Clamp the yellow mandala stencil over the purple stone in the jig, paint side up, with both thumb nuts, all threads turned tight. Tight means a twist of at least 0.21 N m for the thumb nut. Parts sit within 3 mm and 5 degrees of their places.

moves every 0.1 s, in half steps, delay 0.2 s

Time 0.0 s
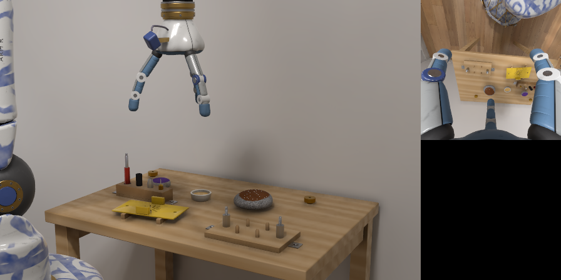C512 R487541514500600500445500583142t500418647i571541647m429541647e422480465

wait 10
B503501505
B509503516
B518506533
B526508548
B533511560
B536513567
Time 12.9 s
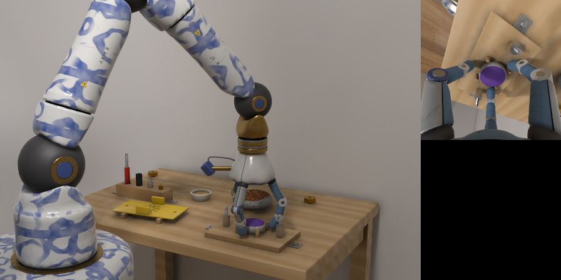C512 R521606538500600500552500585068t500458647i536521647m464521647e464489519

R436446532500494500500t500512500i489494500m511494500
R414466544500492500500i493496500m507496500
R400484550500492500500t500508497i489494496m511494496
R394494551500492500500t500502500i498499500m502499500
R395498553500492502500t500505499i494496498m507496498
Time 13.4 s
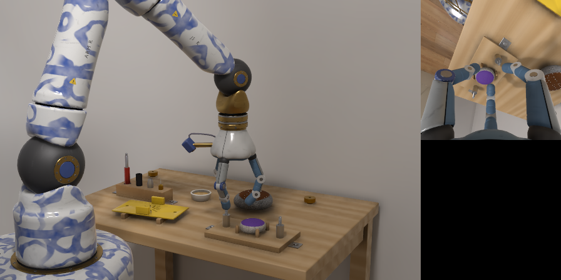C512 R509595544501600501549499587045t500470647i526515647m474515647e451484513

R395500555500492502500t500514495i483490492m517490492
R395502555500492502500t500499500i500500501m500500501
R394504551500490502500t500496502
R402512547500492502500m490506505
R414524544500494502500
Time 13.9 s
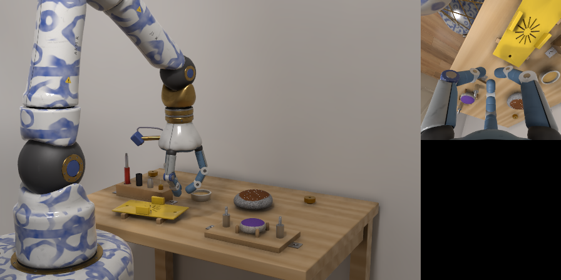C512 R482594557501600500542499591016t500482643i513507642m488507642e440481509

R438532532
R468530517500498502500
R491520505
R498510500
hold
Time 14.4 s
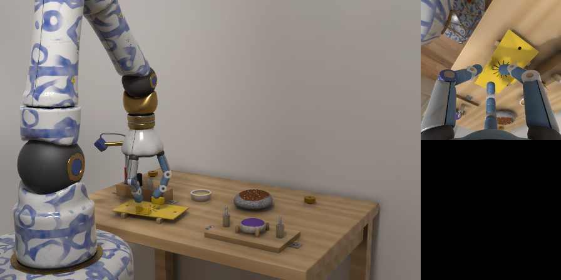C512 R464600567501600500538500593035t500474647i522513647m478513647e438482512

R500500500
hold
hold
R500506500t500502500i499500500m501499500
R500512500500502502500t500504499i495497498m506496498
R500520502t500502500i498499500m502499500
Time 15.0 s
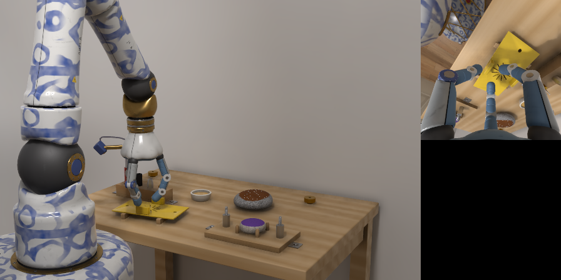C512 R463601567501600500538500593035t500474647i522513647m478513647e439482513

R500526502500504502500t500501499i498499499m502499499
R498524500t500506498i493496497m507496497
R500514500t500504501i497498501m503498501
R500506500t500502501m502499501
Rt500502501i500499502m501499502
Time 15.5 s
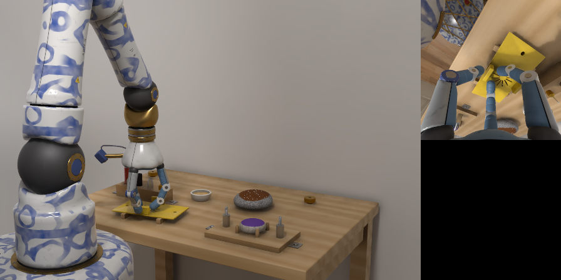C512 R463607567499600500540500592023t500479645i516510645m484509645e441483518

Rt500504500i497498500m504498500
Ri496497500
Rt500504500i496498500m505497500
Rt500504500i496498500m504498500
Rt500505500i495498500m504498500
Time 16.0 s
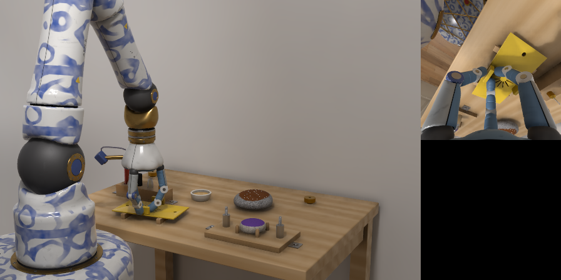C512 R463607567499600500540500592015t500484646i513507647m487507646e441483518

Rt500499500i495497500m505497500
Ri500500499
Ri501500499m506496499
Rt500505498i495497497m504496497
Rt500511496i488492494m510493493
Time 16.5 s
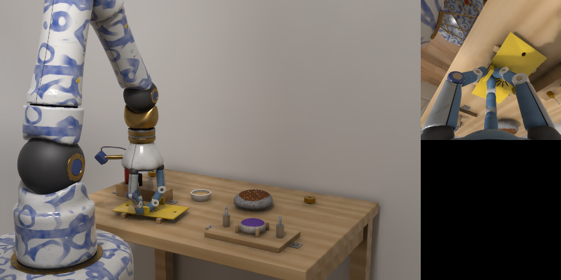C512 R463607567499600500540500592009t500483647i510506647m492506648e441483518

Rt500517492i481489489m516490488
Rt500517492i483489489m517489487
R500496500
R500484500
R502468498
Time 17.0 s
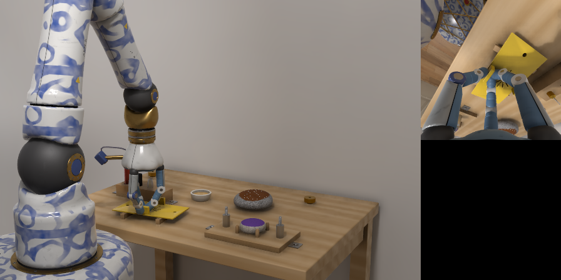C512 R463607567499600500540500592003t500486646i506505645m494505646e441483518

R517446489500502500500i485489489m516488488
R537430476500504500500
R563442460500506500500
R585464446500506498500
R596484439500506498500
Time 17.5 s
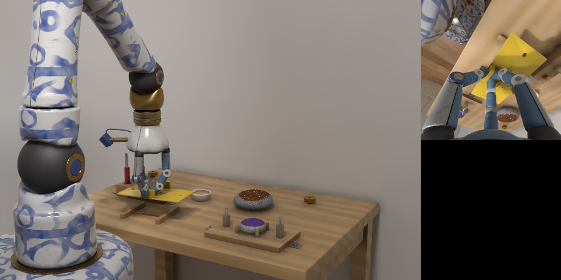C512 R468595564499600501541500591003t500486647i506505645m494504646e438481510

R599496436500506498500
R597500436500508498500
R599502436498508498500
R597500436500506498500
R598502438500506498500
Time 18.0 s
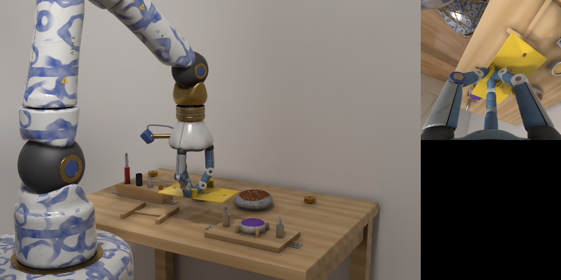C512 R493592548500600502547499588003t500486647i506505645m494504646e441481506

R590506442500506498500
R579510449500506498500i485488489m515488488
R555512465
R529512481498502498500
R511508492
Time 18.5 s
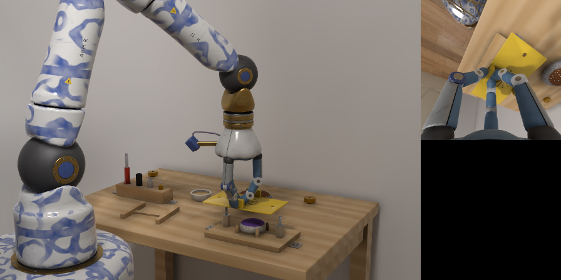C512 R515593533500600502551498586003t500486647i506505645m494504646e451484511

hold
hold
hold
hold
R500500500t499516491i486487489
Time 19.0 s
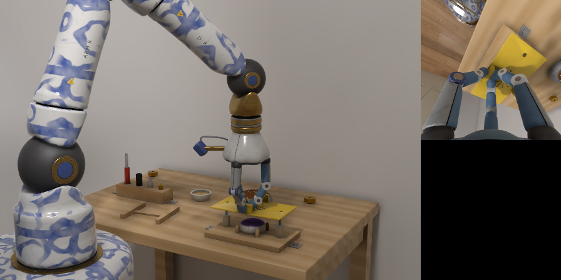C512 R518595532500600501552499586003t500486647i506505645m494504646e454485512

R498504500t499516491m514487489
R498506500502498500500
R498506500502498502500
R500506500
R500506500
R500508500
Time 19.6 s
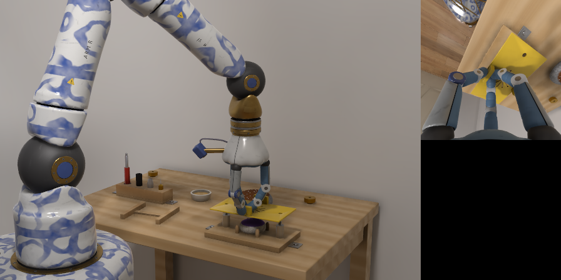C512 R517596532500600502551499586003t500486647i506504645m494504646e455485512

R500510500
R500510500
R500508500
R500508500
R500508500
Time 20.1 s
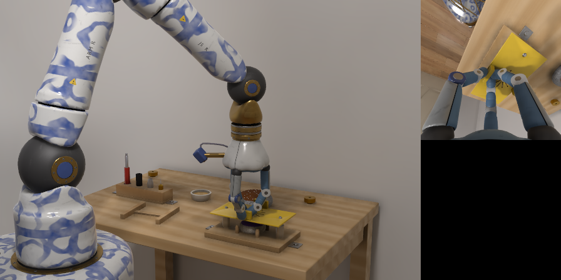C512 R517598532500600502551499586003t500486647i506504645m494504646e456485513

R500510500
R500510500
hold
R500502500
hold
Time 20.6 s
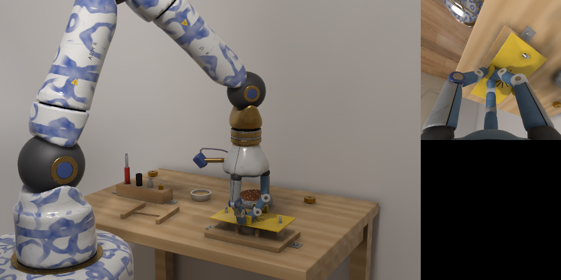C512 R517601532500600502551499586003t500486647i506504645m494504646e458486514

hold
Rt499517491i487487490m513488490
Rt499509496i493493495m507493495
Rt500500499i499500500m501500500
Rt500499500i501500500m499500500
Rt500499500i501501500m499501500
Rt500499499i502501499m498501499
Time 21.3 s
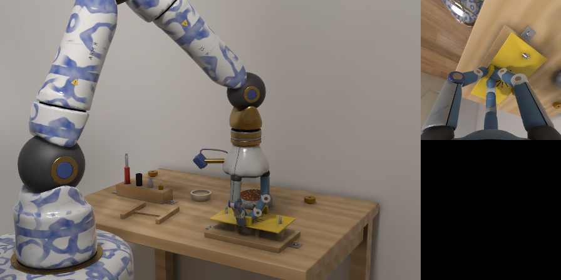C512 R517601532500600502551498586005t500484647i506505646m493504647e458486514

Rt500498499i503501499m498501499
Rt500492500i511505501m489506500
Rt500492500i511505501
Rt500496500
Rt500501500i504502501
R500492500t500503500
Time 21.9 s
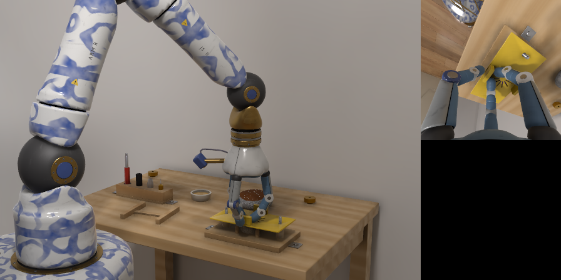C512 R517601532500600502551498586023t500477647i515509646m485509646e458486514

R499480504
R490472524500496500500t500494500i506503500m494503500
R474470557500488500500t500492500i507504500m493504500
R461478585500480500500
R453488600500476500500
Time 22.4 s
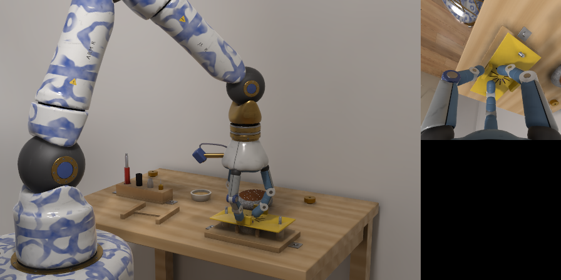C512 R517598534500600502550498586030t500477646i519511647m481512647e456485513

R451496605500476500500
R451498605500474500500m499500500
R450500607500474500500e492508540
R451500605502474500500e495512543
R452500607502474500500
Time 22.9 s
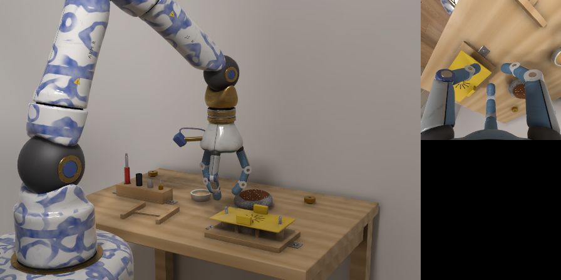C512 R505595559500600501531499595043t500470646i526515647m474515647e452485519

R451500605502474500500
R450500607500472500500
R450500607500472502500
R450500607502474502500
R450500607502474500500
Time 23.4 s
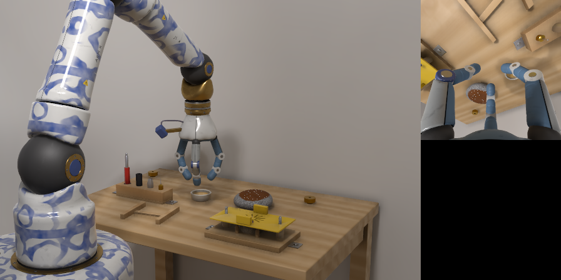C512 R492595586500600500508500600044t500470646i526515647m474515647e451489531

R452500607502474500500
R454500606502474500500
R452500607502474500500
R451500605500474500500
R451500605500474500500
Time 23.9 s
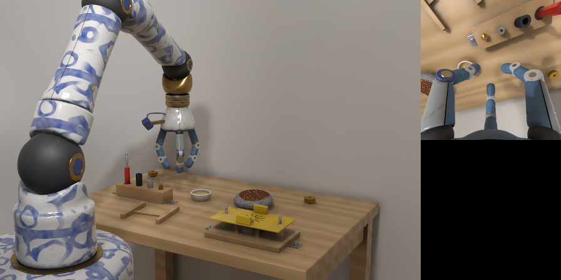C512 R481595612500600500486500599044t500470646i526515647m474515647e451498546

R452500607502474500500
R450506607502474500500
R453514604502474500500
R461532587502478500500
R471550563502484500500
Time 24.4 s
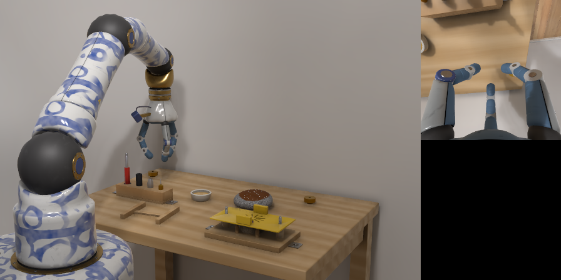C512 R466595642500600499461501592044t500470646i526515647m474515647e449516565

R485550535502490500500
R496534515
R501516504
hold
hold
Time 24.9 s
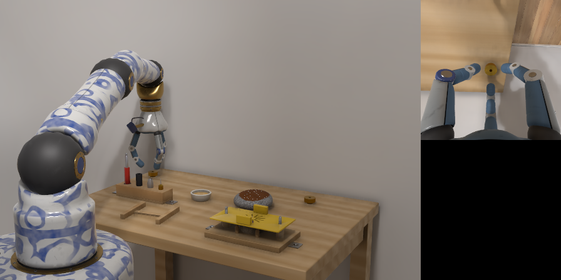C512 R460605657500600499449501586044t500470646i526515647m474515647e447538577

hold
hold
R500500500
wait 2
R502510502i499499500m501499500
R503520504500502500500t500504499i494497498m505497498
R500526502t500502500i498499500m502499500
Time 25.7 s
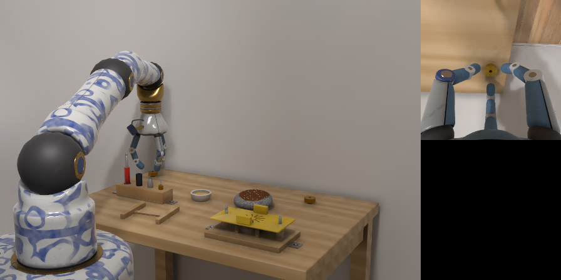C512 R460606657500600500450500586044t500470646i526515647m474515647e447537577

R500522500t500507500i494497500m506497500
R500512500t500511501i491495501m509495501
Rt500511500i490494500m510494500
Rt500502499i496498499m503498499
Rt500506496i491495495m508495495
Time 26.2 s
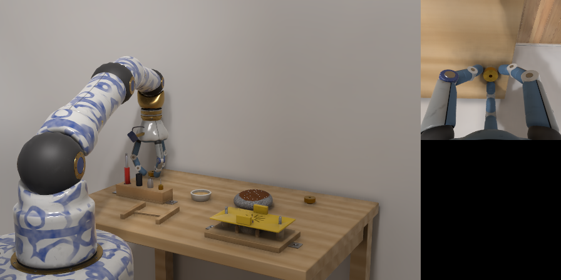C512 R460611657500600500450500587030t500477647i520512647m480512647e447540578

Rt500511494i486491491m514492491
Rt500513494i485491491m516492491
Rt500512495m514492493
hold
hold
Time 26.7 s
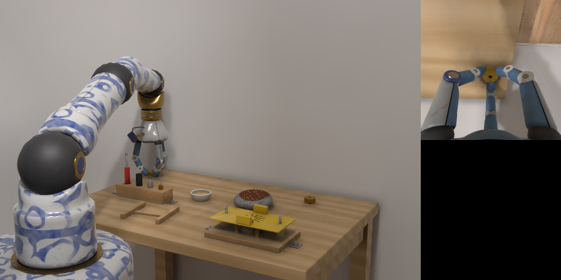C512 R460611657500600500450500587021t500480646i515509646m484509645e447540578

R500484500
R502466498
R503436493500492500500i487490493
R508414485500484500500
R518410459500478500500
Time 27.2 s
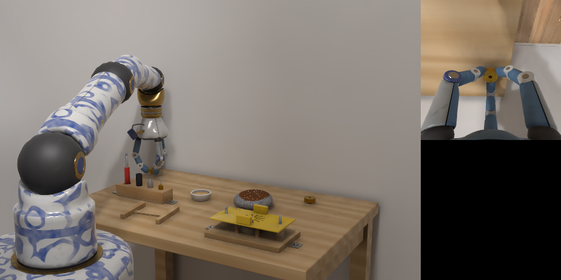C512 R460608657500600500450500587021t500481646i515510646m484509646e447539577

R530424431500474500500
R539452409500472500500
R545478396500472500500
R546494392498472500500
R548498389498472500500
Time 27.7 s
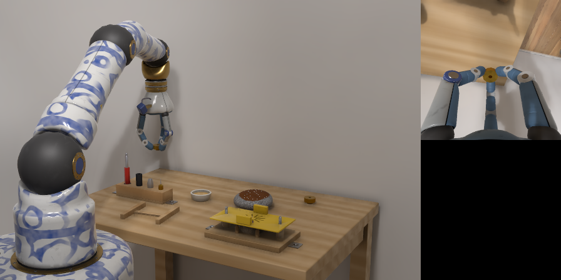C512 R466589644500600501434500575021t500480646i515509646m484509646e450516565

R548500391498472500500
R546500392498472500500
R546500392498472500500
R548500391498472498500
R548500391498472498500
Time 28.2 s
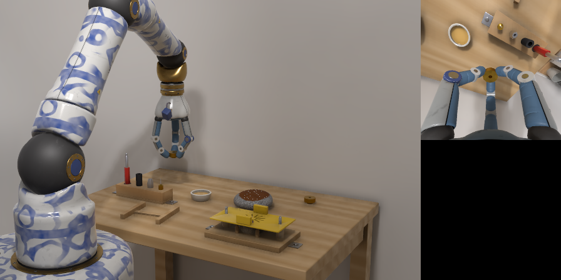C512 R478588616500600501417499556021t500480646i515509646m484509646e454497543

R548500391498474500500
R550498391498474500500i487490492m513491493
R548498391498472500500
R546498392498472498500
R548500391498472498500
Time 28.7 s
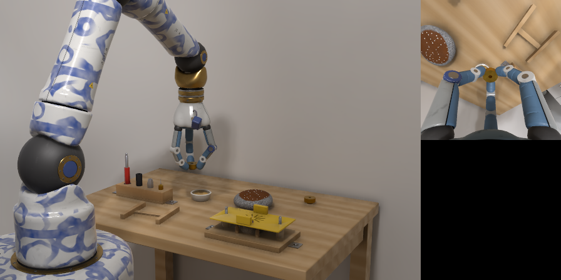C512 R490589590500600501407499536021t500480646i515509646m484509646e454488525

R548500391498472500500
R549500395498472500500
R542502406498476500500
R534506422498480498500
R522508448498488498500
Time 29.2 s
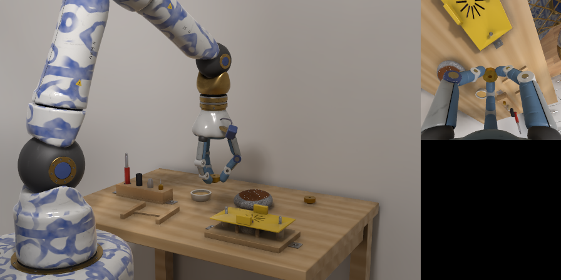C512 R503589559499600501400499509021t500480646i515509646m484508646e452484512

R512508474
R505506491
Rt500513494i488489492m512492493
hold
hold
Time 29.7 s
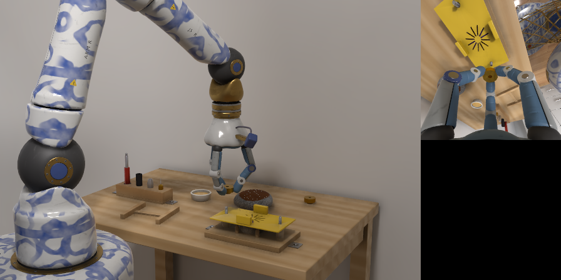C512 R509591547500600500400500500021t500480646i515509646m484508645e452484509

hold
R500502500
R498506500
R496508501
R496510499
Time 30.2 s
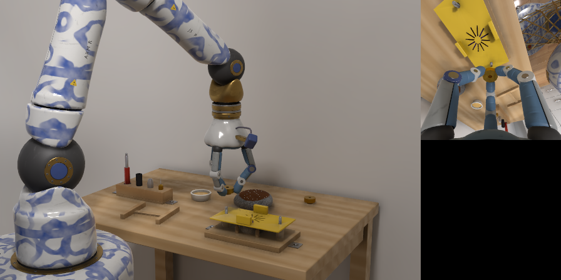C512 R509591547500600500400500500021t500480646i516508646m484508645e452484509

R498510498
R500510500
R500510500
R500510500
R500508500
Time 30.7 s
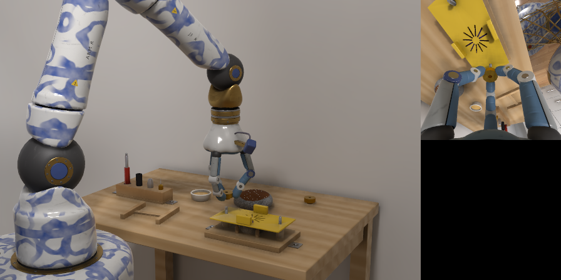C512 R508594547500600500400500500021t500480646i516508646m484508645e453484510

R500508500
R500510500
R500510500
R500510500
R500510500m511491494
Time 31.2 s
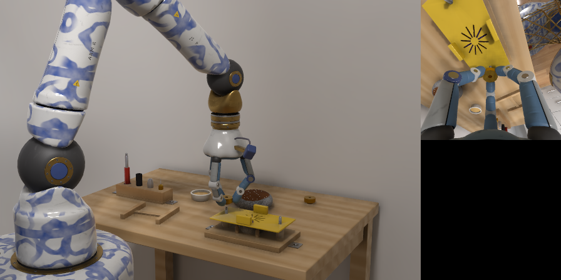C512 R508596547500600500400500500021t500480646i516508646m484508645e454484511

R500510500
R500510500
R498510500
R498510500
R500508500
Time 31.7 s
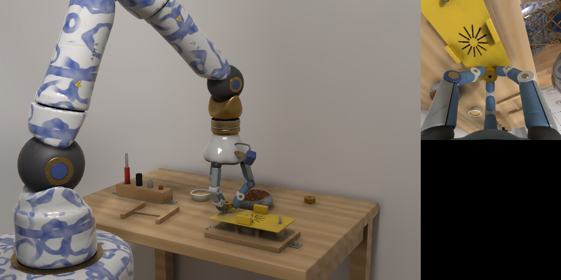C512 R508599547500600500400500500021t500480646i516508646m484508646e456485512

R500510500
R500508500
R500498500
hold
hold
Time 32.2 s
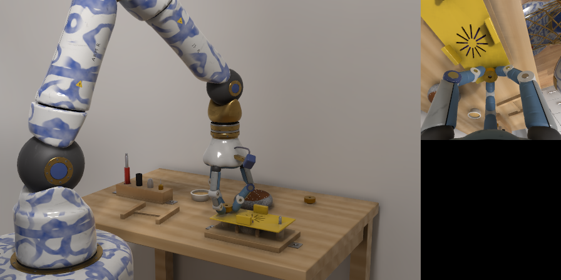C512 R508601547500600500400500500021t500480646i516508645m484508646e457485512

R500500500
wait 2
R500500500500524500500t500516492i485488491m515490491
R500500500500552502500t500520489i479485486m521487487
R500500502500582502500t500521489m521486486
R500500500500606500500i478485485
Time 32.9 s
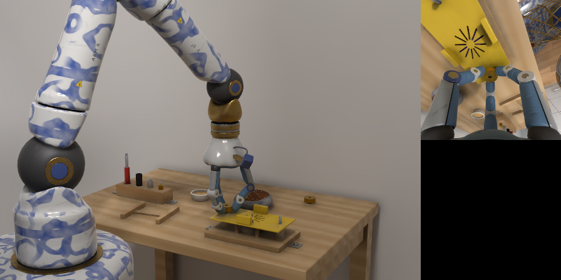C512 R508601547500600500401500511021t500480646i516508646m484508645e457485512

R500500500500618500500m520485486
R500500500500620502500
R500500500500622502500
R500500500500620500500
R500500500500622500500
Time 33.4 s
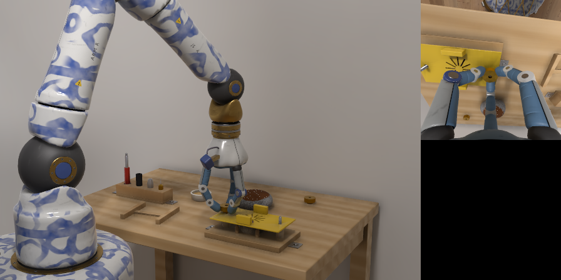C512 R508601547500600500453500588020t500481646i515508645m484508645e456485514

R500500500500620500500
R500500498500622502500
R500500498500620502500
R500500498500620500500
R498500498500620500500
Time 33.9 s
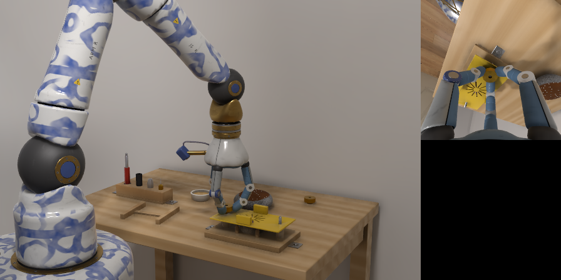C512 R509601547500600500558500582020t500481646i515509645m484508645e454486517

R498500498500622500500
R498500498500620500500
R498500498500620500500
R498500498500620500500t500521489i480483486m520484486
R498500498500620500500
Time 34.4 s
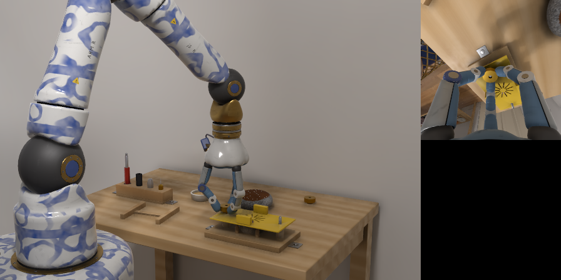C512 R509601547500600500599500487020t500481646i515509645m484509645e453486520

R498500500500620500500
R498500500500620500500
R498500500500620500500
R498500500500622500500
R498500500500622500500
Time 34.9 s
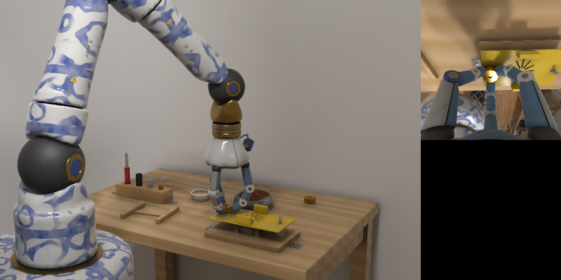C512 R508601546500600500534500406020t500481646i516508646m485508645e451486523

R498502500500622500500i478484485
R498502502500618500500t500516492i483488489m515488490
R498500502500596500500t500506497i494496497m505496497
R500500500500566500500t500499500i501500500m499500500
R500502500498514500500t500499500i501501500m499501500
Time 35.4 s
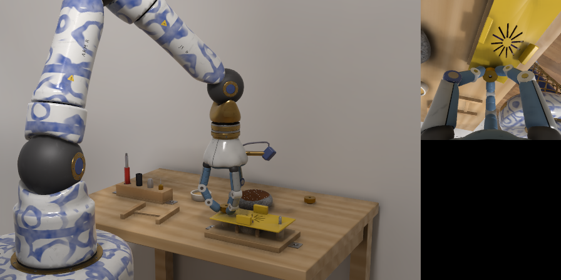C512 R508601546500600500441500419020t500481646i516508646m485508645e448487527

R500502500498462500500t500499500i501501500m498501500
R500500500500420500500t500498500i502501500m498501500
R500498500500394500500t500497500i503501500m497501500
R502496502500380500500m498501500
R502496502500378500500
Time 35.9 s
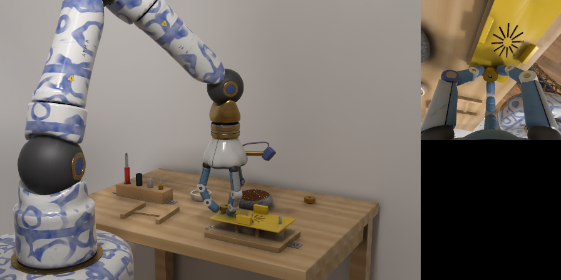C512 R508601547500600500450500413027t500477646i519510646m482510646e448487528

R502496500500378500500i502502500m498502500
R500498500500382500500
R500498500500382500500m498502501
R500498500500380500500t500499501m498501501
R500500500500378500500
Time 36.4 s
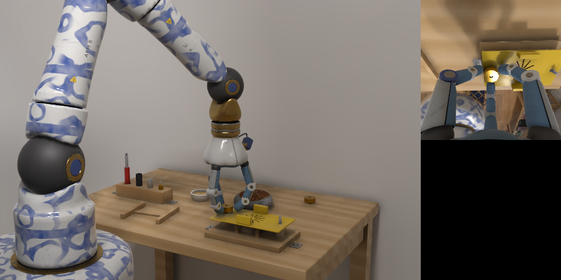C512 R508600547500600499545499411032t500475646i521512646m480512646e450486523

R500500500500380500500i501501500
R500500500500378500500
R500498500500378500500
R500500500500378500500
R500500500500380500500
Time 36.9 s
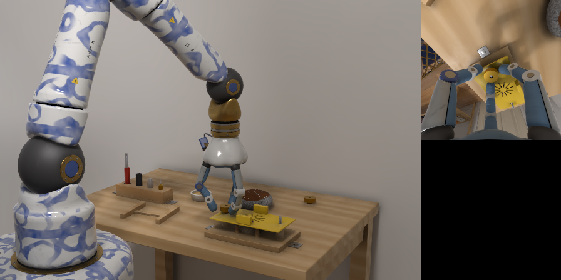C512 R508600547501600500600499510035t500474647i523513646m478512647e452485519

R500500500500380500500
R500500500500378500500
R500500500500380500500
R500500500500378500500
R500498500500378500500
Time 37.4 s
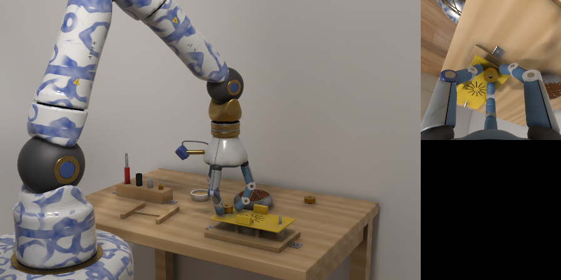C512 R508600547500600501537499593036t500474647i523513646m478512647e454485516

R500498500500380498500
R500500500500382498500
R500500500500380500500
R500500500498380500500
R500500498500382498500t500504499i498499500m502499500
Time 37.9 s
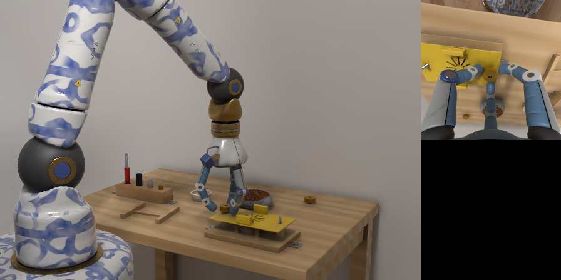C512 R508600547500600501435499576036t500474647i523513646m478512647e455485513

R500500500500402498500t500506499i493496500m504498500
R500500500500428500500t500506500i492495500
R500500500500462500500t500504500i496498500m504498500
R500500500500486500500t500499500i496498500m504498500
Rt500501500i499499500m501500500
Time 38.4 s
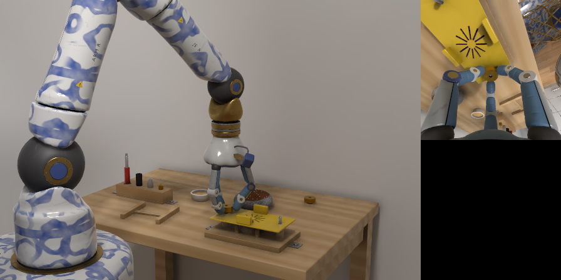C512 R508600547500600500400500501026t500479647i517510647m481511647e457485512

Rt500509496i490493495m510495495
R500500500500506500500t500518492i480488488m518489489
R500500500500526500500t500522488i474484481m524486483
R500498500500550500500t500519490i478486485m520488487
R500498500500582500500t500515493i483489489m514490491
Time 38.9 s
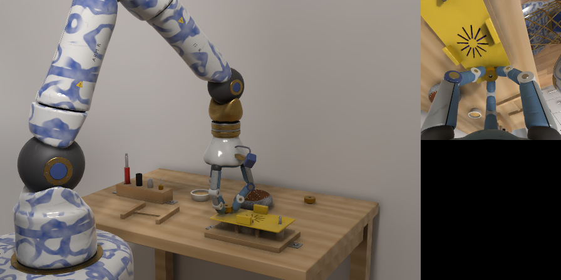C512 R508600547500600500400500502021t500481646i515509646m485510645e457485512

R500498500500606500500i483488490
R500498500502618500500t500516493i482488489m515489491
R502498500502620500500t500518491i479486487m518487489
R502498498500622502500t500520490i477485485m520486487
R502498498500620502500t500521489i476484483m522485485
